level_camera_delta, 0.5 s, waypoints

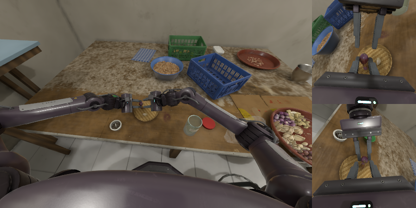R -67 517 407, -71 62 34, -6 -53 85, 34. L -109 545 423, 67 61 42, 5 53 -85, 26. Base. Head 5 52. Camera 668, 0 79 61, 100 0 0

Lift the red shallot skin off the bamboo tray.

R488510507500500501491 L500500500500500500495 B500500500
